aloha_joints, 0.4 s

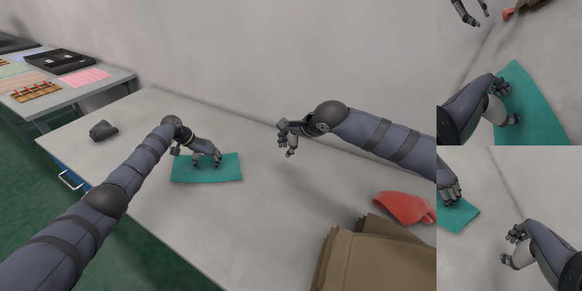R joints 78 53 -78 103 58 -66 45, 601 -227 953, 0 0 -100, 99 14 0, 32, tips 15 24 124, 21 70 125, 4 70 125, -13 71 122, -28 73 109. L joints 58 7 -38 44 70 -79 -70, 644 46 820, 0 -3 -100, -5 100 -3, 55, tips 15 -11 124, 21 -81 126, 4 -81 126, -12 -82 121, -28 -83 109. Torso joints 669. Base. Head 0 42. Camera 133 0 1388, 74 0 -67, 0 -100 0
[1.010, 0.118, -0.655, 0.773, 1.229, -1.377, -1.217, 0.57, 0.015, -0.011, 0.124, 0.021, -0.081, 0.126, 0.004, -0.081, 0.126, -0.012, -0.082, 0.121, -0.028, -0.083, 0.109, 1.366, 0.922, -1.367, 1.789, 1.018, -1.156, 0.789, 0.33, 0.015, 0.024, 0.124, 0.021, 0.070, 0.125, 0.004, 0.070, 0.125, -0.013, 0.071, 0.122, -0.028, 0.073, 0.109, 0.669, 0.000, 0.000, 0.000, -0.001, 0.731]

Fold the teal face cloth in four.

[1.008, 0.114, -0.655, 0.766, 1.229, -1.373, -1.220, 0.42, 0.015, -0.018, 0.124, 0.021, -0.073, 0.126, 0.004, -0.073, 0.126, -0.012, -0.073, 0.121, -0.028, -0.076, 0.109, 1.366, 0.920, -1.367, 1.786, 1.019, -1.155, 0.787, 0.33, 0.015, 0.024, 0.124, 0.021, 0.070, 0.125, 0.004, 0.070, 0.126, -0.013, 0.070, 0.122, -0.027, 0.072, 0.109, 0.669, 0.000, 0.000, 0.000, -0.001, 0.732]
